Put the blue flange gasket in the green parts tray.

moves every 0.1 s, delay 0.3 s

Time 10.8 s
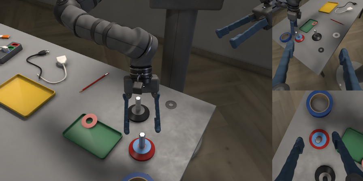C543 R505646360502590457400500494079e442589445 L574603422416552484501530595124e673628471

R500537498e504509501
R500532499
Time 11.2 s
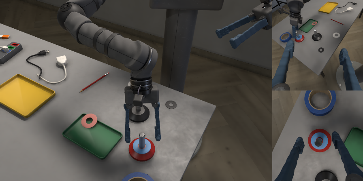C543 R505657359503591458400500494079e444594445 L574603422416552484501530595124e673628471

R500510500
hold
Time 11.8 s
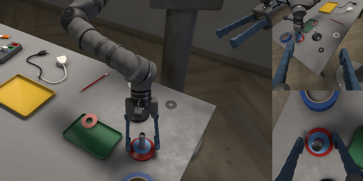C543 R505667359503591458400501494079e446598446 L574603422416552484501530595124e673628471

hold
hold
hold
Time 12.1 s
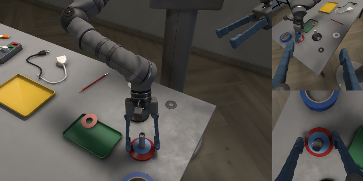C543 R505667359503591458400501494079e446598446 L574603422416552484501530595124e673628471

hold
hold
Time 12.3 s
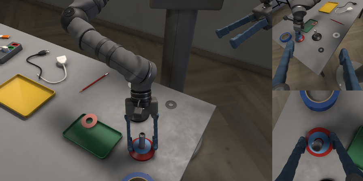C543 R505667359503591458400500494060e446598446 L574603422416552484501530595124e673628471

R500493500
R500484500
R499471500
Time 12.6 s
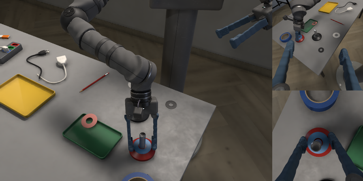C543 R505667359503591458400500494059e446598446 L574603422416552484501530595124e673628471

R499463500
R500456499
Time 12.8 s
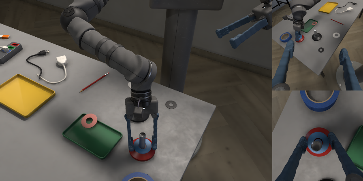C543 R505666359503591458400500494059e446597446 L574603422416552484501530595124e673628471

R497454501500500500497
R482457505500502500500
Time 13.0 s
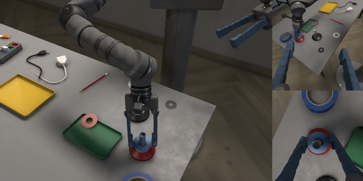C543 R505661359503591458400501494059e445595446 L574603422416552484501530595124e673628471

R464465509499505500500
R448479514499508500500
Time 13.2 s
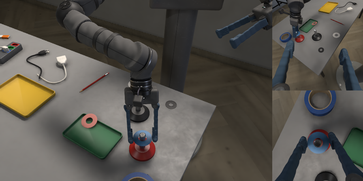C543 R505654359503590458400501494059e444592445 L574603422416552484501530595124e673628471

R438492517499510500500
R433504518498511501500
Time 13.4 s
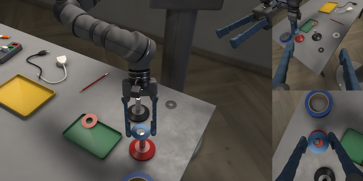C543 R502646360502590457400500495059e442588445 L574603422416552484501530595124e673628472

R433515517498511501500
R440527516498510501500
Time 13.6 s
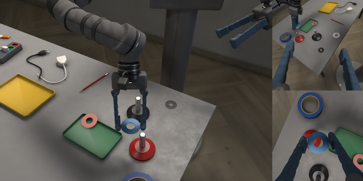C543 R493643362500590456400500500059e436585449 L574603422416552484501530595124e673628472

R450537513498510500500
R465542509499508500500
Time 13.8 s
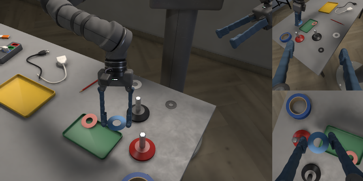C543 R482644365497589455400500507059e429584455 L574603422416552484501530595124e673628472

R480540505499506500500
R491528503
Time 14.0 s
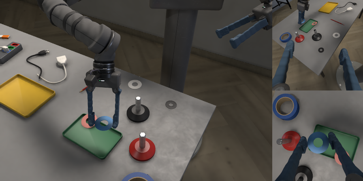C543 R472648368494589454401500513059e424586462 L574603422416552484501530595124e673628472

hold
R499504500500501501500
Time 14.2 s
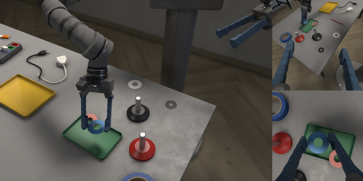C543 R466656370492589454402500517059e422588466 L574603422416552484501530595124e673628472

hold
hold
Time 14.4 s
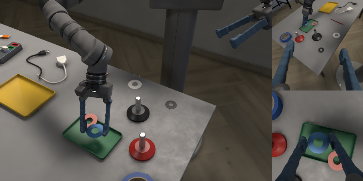C543 R465660370491588454402500519059e422591467 L574603422416552484501530595124e673628472

R500500500
R500504500
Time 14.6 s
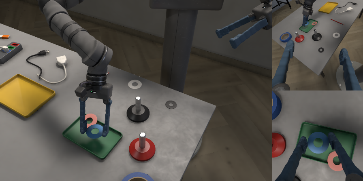C543 R465661370491588454402500520059e422591467 L574603422416552484501530595124e673628471

R500512501
R500518501
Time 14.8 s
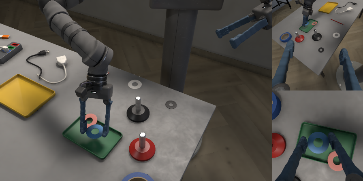C543 R465661370490588454402500520059e423591467 L574603422416552484501530595124e673628471

R500520501
R500517500
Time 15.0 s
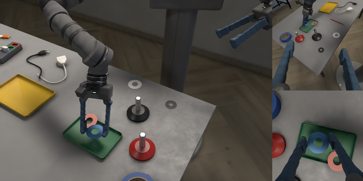C543 R465661370490588454402500520059e423591467 L574603422416552484501530595124e673628471

R500514500499500499500
R499510500
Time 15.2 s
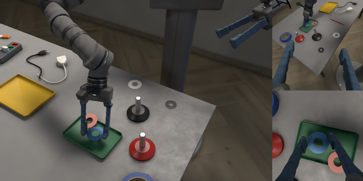C543 R465665370490588454402500520059e423593467 L574603422416552484501530595124e673628471

hold
R500502500
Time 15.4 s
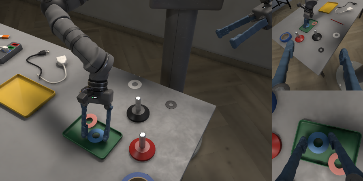C543 R465668370490588454402500520059e424594467 L574603422416552484501530595124e673628471

hold
hold
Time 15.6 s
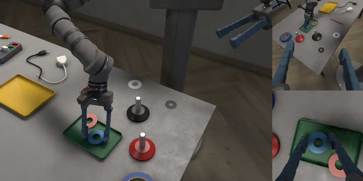C543 R464669370491588454402500520059e424595468 L574603422416552484501530595124e673628471

R500500500
R500500500500500500511
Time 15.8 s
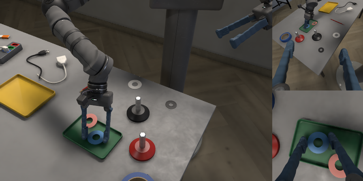C543 R464670370491588454402501520059e424595468 L574603422416552484501530595124e673628471

hold
hold
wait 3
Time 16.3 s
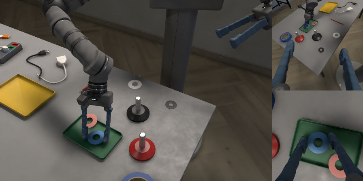C543 R464670370491588454402501520059e424596468 L574603422416552484501530595124e673628471

R500498500
R500489501
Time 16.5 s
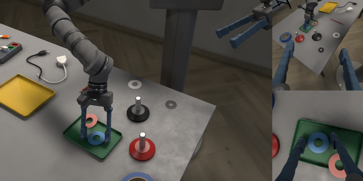C543 R464670370491588454402501520070e424596468 L574603422416552484501530595124e673628471

R500477502500500500510
R501463505
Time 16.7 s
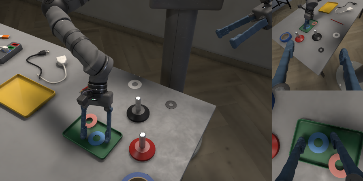C543 R464670370491588454402501520070e424596468 L574603422416552484501530595124e673628471

R502455509501500501510
R504451517
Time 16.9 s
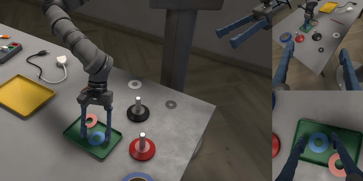C543 R465668371491588454402501520075e424595468 L574603422416552484501530595124e673628471

R505452523501500501510
R505458527
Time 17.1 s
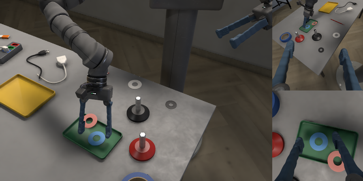C543 R465661371491588453402501520085e422593468 L574603422416552484501530595124e673628471

R505466527
R504479519
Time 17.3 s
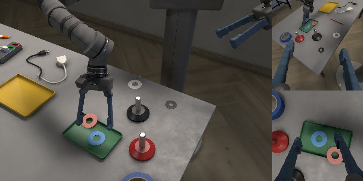C543 R465653374490588454402500520095e421589469 L574603422416552484501530595124e673628471

hold
hold
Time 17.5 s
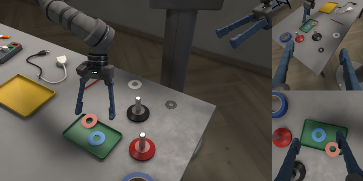C543 R466646379490588454402499520100e418585471 L574603422416552484501530595124e673628471

hold
hold
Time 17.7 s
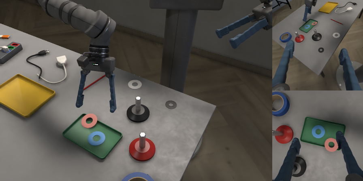C543 R467642382490588454402499520100e417583473 L574603422416552484501530595124e673628471

hold
hold
